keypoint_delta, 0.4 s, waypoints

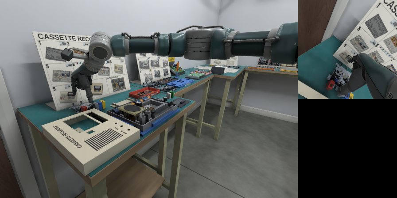R -260 189 543, -7 100 3, -82 -8 57, 65, tips 15 -8 124, 15 101 125, 6 44 74, -10 41 66, -22 39 59. Base. Camera 253, 1 34 94, 100 -3 0

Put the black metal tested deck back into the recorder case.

R501505500494499503502499499t500500500i500499501m500500499r500500499l500500500 B500500500
